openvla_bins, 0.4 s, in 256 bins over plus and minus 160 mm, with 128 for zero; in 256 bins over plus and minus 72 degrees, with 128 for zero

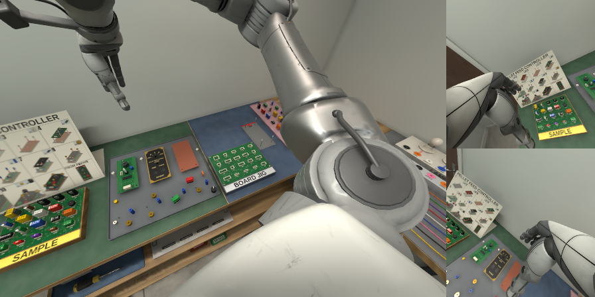R -257 -128 390, -3 72 70, -58 -58 57, 104, tips 9 -10 133, 25 112 135, 7 113 135, -11 113 131. L -599 63 235, 0 66 75, 63 58 -51, 104, tips 9 10 133, 25 -112 135, 6 -113 135, -11 -113 131. Base. Head -39 48. Camera 637, 0 -66 -75

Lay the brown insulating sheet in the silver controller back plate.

120 153 135 103 140 152 255 128 128 128 128 128 128 128 128 128 128 128 128 128 128 128 128 128 128 255 128 128 128 128 128 128 128 128 128 128 128 128 128 128 128 128 128
